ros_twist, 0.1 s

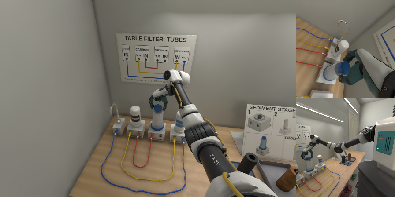R 565 -488 231, 0 -1 -100, 85 52 0, 52, tips 15 13 124, 23 80 125, 6 80 125, -10 41 66, -22 39 60. Base. Head -36 33. Camera 67 -58 725, 68 -49 -55, -58 -81 0

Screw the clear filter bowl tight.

twist: {linear: {x: -0.005, y: 0.007, z: 0.003}, angular: {x: -0.04, y: 0.03, z: 0.63}}
gripper: {position: 0.051}
thumb: {thumb_x: 0.000, thumb_y: 0.000, thumb_z: 0.000}
index: {index_x: 0.000, index_y: 0.000, index_z: 0.000}
middle: {middle_x: 0.000, middle_y: 0.000, middle_z: 0.000}
ring: {ring_x: 0.000, ring_y: 0.000, ring_z: 0.000}
little: {little_x: 0.000, little_y: 0.000, little_z: 0.000}
cmd_vel: {linear: {x: 0.000, y: 0.000}, angular: {z: 0.00}}
head: {pan: 0.00, tilt: 0.00}
